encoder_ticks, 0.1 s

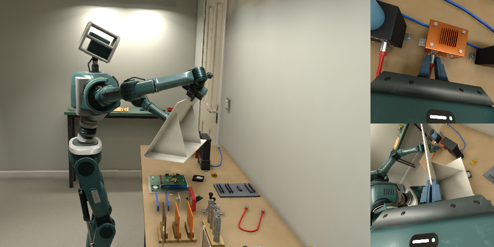R joints 130 70 -119 66 -29 97 -38, 458 -405 467, 12 78 -61, 70 -50 -51, 3. L joints 69 19 -99 63 -132 42 57, 642 104 46, 56 -10 -82, -16 -99 1, 13. Torso joints 493. Base. Camera -99 -2049 740, 30 93 -23, 95 -30 5
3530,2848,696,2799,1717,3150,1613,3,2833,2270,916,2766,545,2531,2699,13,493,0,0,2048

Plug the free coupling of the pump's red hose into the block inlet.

3524,2840,695,2788,1722,3154,1610,0,2835,2235,906,2727,502,2545,2711,0,493,0,0,2048
